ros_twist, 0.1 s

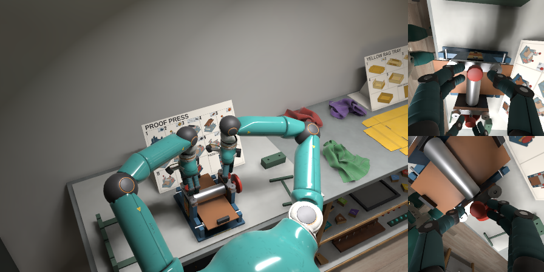R 427 -175 181, 2 0 -100, 72 -69 1, 39, tips 0 -29 145, 12 27 146, -12 28 146. L 452 -20 181, 0 1 -100, 99 -10 0, 40, tips 0 29 145, 12 -28 146, -12 -28 147. Base. Camera -372 443 1177, 65 -42 -63, -54 -84 0

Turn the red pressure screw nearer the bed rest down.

right_twist: {linear: {x: 0.001, y: -0.004, z: 0.007}, angular: {x: 0.01, y: 0.01, z: 2.24}}
right_gripper: {position: 0.039}
right_thumb: {thumb_x: 0.000, thumb_y: 0.000, thumb_z: 0.000}
right_index: {index_x: 0.000, index_y: 0.000, index_z: 0.000}
right_middle: {middle_x: 0.000, middle_y: 0.000, middle_z: 0.000}
left_twist: {linear: {x: -0.003, y: 0.001, z: 0.006}, angular: {x: -0.04, y: -0.01, z: 2.25}}
left_gripper: {position: 0.040}
left_thumb: {thumb_x: 0.000, thumb_y: 0.000, thumb_z: 0.000}
left_index: {index_x: 0.000, index_y: 0.000, index_z: 0.000}
left_middle: {middle_x: 0.000, middle_y: 0.000, middle_z: 0.000}
cmd_vel: {linear: {x: 0.000, y: 0.000}, angular: {z: 0.00}}
